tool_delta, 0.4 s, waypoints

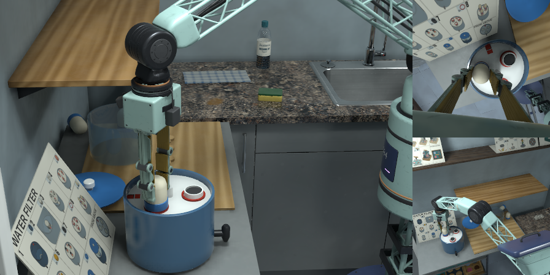R -115 737 1233, 0 100 0, 46 0 89, 52. Camera 946, 0 45 90, 100 0 0

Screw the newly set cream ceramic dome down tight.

R500500500500500576488
